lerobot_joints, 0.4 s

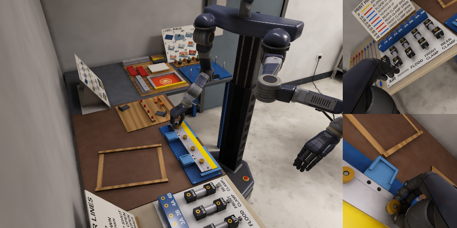R joints -3 -12 -21 106 -32 -71 50, 385 -139 55, 0 -1 -100, 92 -40 0, 6, tips 13 36 123, 23 65 126, 6 48 118, -10 43 56, -22 42 51. L joints 26 87 90 71 -54 -106 -115, 400 558 274, 0 0 -100, -92 38 0, 96, tips 15 12 123, 21 -106 124, 4 -106 125, -13 -107 122, -28 -104 102. Torso joints 734. Base. Camera 1257 632 1014, -58 -55 -60, -68 73 -1
{"right_j1.pos": -2.9, "right_j2.pos": -11.6, "right_j3.pos": -21.0, "right_j4.pos": 106.4, "right_j5.pos": -32.0, "right_j6.pos": -70.8, "right_j7.pos": 49.9, "right_grip.pos": 6, "right_thumb_x.pos": 13.4, "right_thumb_y.pos": 35.8, "right_thumb_z.pos": 123.0, "right_index_x.pos": 23.1, "right_index_y.pos": 65.0, "right_index_z.pos": 125.5, "right_middle_x.pos": 5.6, "right_middle_y.pos": 47.7, "right_middle_z.pos": 118.4, "right_ring_x.pos": -10.1, "right_ring_y.pos": 42.7, "right_ring_z.pos": 55.9, "right_little_x.pos": -21.7, "right_little_y.pos": 41.7, "right_little_z.pos": 51.1, "left_j1.pos": 25.7, "left_j2.pos": 86.7, "left_j3.pos": 90.1, "left_j4.pos": 71.5, "left_j5.pos": -54.0, "left_j6.pos": -106.5, "left_j7.pos": -115.2, "left_grip.pos": 100, "left_thumb_x.pos": 15.1, "left_thumb_y.pos": 12.0, "left_thumb_z.pos": 123.1, "left_index_x.pos": 21.1, "left_index_y.pos": -105.7, "left_index_z.pos": 124.2, "left_middle_x.pos": 4.0, "left_middle_y.pos": -106.2, "left_middle_z.pos": 125.3, "left_ring_x.pos": -12.5, "left_ring_y.pos": -106.9, "left_ring_z.pos": 121.5, "left_little_x.pos": -28.1, "left_little_y.pos": -104.4, "left_little_z.pos": 102.2, "t1.pos": 733.7, "forward.pos": 0.0, "left.pos": 0.0, "turn_left.pos": 0.0}

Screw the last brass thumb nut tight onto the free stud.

{"right_j1.pos": -2.8, "right_j2.pos": -12.3, "right_j3.pos": -20.7, "right_j4.pos": 107.7, "right_j5.pos": -31.8, "right_j6.pos": -71.0, "right_j7.pos": 49.2, "right_grip.pos": 14, "right_thumb_x.pos": 13.6, "right_thumb_y.pos": 30.9, "right_thumb_z.pos": 123.1, "right_index_x.pos": 23.8, "right_index_y.pos": 70.1, "right_index_z.pos": 125.7, "right_middle_x.pos": 5.6, "right_middle_y.pos": 52.5, "right_middle_z.pos": 118.2, "right_ring_x.pos": -10.4, "right_ring_y.pos": 42.5, "right_ring_z.pos": 56.0, "right_little_x.pos": -21.1, "right_little_y.pos": 41.0, "right_little_z.pos": 51.3, "left_j1.pos": 25.7, "left_j2.pos": 86.7, "left_j3.pos": 90.1, "left_j4.pos": 71.7, "left_j5.pos": -54.1, "left_j6.pos": -106.6, "left_j7.pos": -115.3, "left_grip.pos": 100, "left_thumb_x.pos": 15.1, "left_thumb_y.pos": 12.0, "left_thumb_z.pos": 123.1, "left_index_x.pos": 21.1, "left_index_y.pos": -105.6, "left_index_z.pos": 124.2, "left_middle_x.pos": 4.0, "left_middle_y.pos": -106.2, "left_middle_z.pos": 125.3, "left_ring_x.pos": -12.5, "left_ring_y.pos": -106.9, "left_ring_z.pos": 121.5, "left_little_x.pos": -28.1, "left_little_y.pos": -104.4, "left_little_z.pos": 102.2, "t1.pos": 733.7, "forward.pos": 0.2, "left.pos": 0.2, "turn_left.pos": 0.0}
